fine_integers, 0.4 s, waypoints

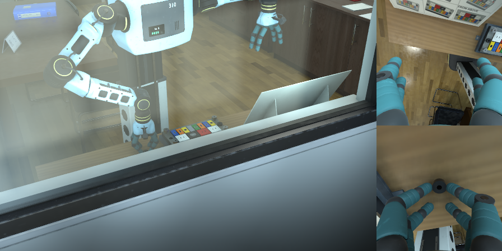R 255 -208 23, -8 3 -100, -43 -90 1, 20, tips 19 -18 131, 19 18 131, -19 18 130, -19 -17 131. L 322 360 337, 0 0 -100, 0 -100 0, 112, tips 19 66 131, 19 -66 131, -19 -66 131, -19 66 131. Base. Camera 1537 -896 966, -71 49 -51, 59 81 -3
25479,-20785,2282,-30457,6923,1404,2014,1885,-1806,13087,1857,1828,13055,-1857,1809,13047,-1857,-1744,13091,32191,36029,33739,31395,-15,-11,11170,1857,6609,13105,1857,-6606,13105,-1857,-6606,13105,-1857,6611,13103,0,0,0

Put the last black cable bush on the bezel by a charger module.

25488,-20791,2285,-30454,6923,1399,1488,1886,-1370,12998,1857,1375,12919,-1857,1134,12975,-1857,-973,12918,32203,36012,33738,31393,-15,7,11170,1857,6610,13105,1857,-6606,13105,-1857,-6606,13105,-1857,6613,13102,5,3,1
